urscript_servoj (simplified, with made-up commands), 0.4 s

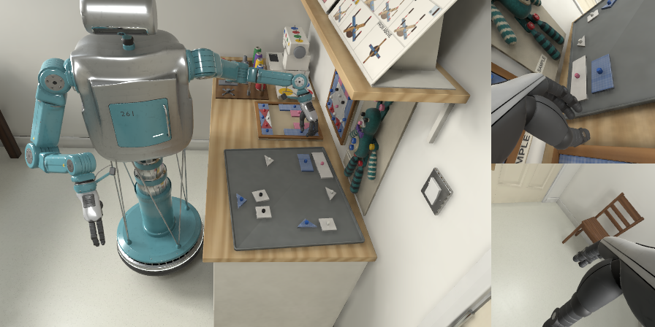R joints 12 26 -27 128 5 -88 36, 422 -185 46, 0 0 -100, 100 0 0, 96, tips 15 -12 123, 21 106 124, 4 106 125. L joints -46 35 73 87 84 -66 -42, 127 694 77, -1 0 -100, -96 -29 1, 27, tips 15 -25 125, 24 -68 126, 6 -68 126. Torso joints 312. Base. Camera 1211 4 986, -69 26 -67, 30 95 6
right: servoj([0.2071, 0.4474, -0.4626, 2.2269, 0.0907, -1.5310, 0.6217])
right: rq_move(0)
right: set_thumb([0.015, -0.012, 0.123])
right: set_index([0.021, 0.106, 0.124])
right: set_middle([0.004, 0.106, 0.125])
left: servoj([-0.8038, 0.6100, 1.2818, 1.5156, 1.4636, -1.1497, -0.7384])
left: rq_move(182)
left: set_thumb([0.015, -0.025, 0.125])
left: set_index([0.024, -0.068, 0.126])
left: set_middle([0.006, -0.068, 0.126])
set_torso([0.312])
set_base([0.000, 0.000, 0.0000])

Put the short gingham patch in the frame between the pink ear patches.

left: servoj([-0.7013, 0.6871, 1.0682, 1.6846, 1.2569, -1.0551, -0.3956])
left: set_middle([0.006, -0.067, 0.126])
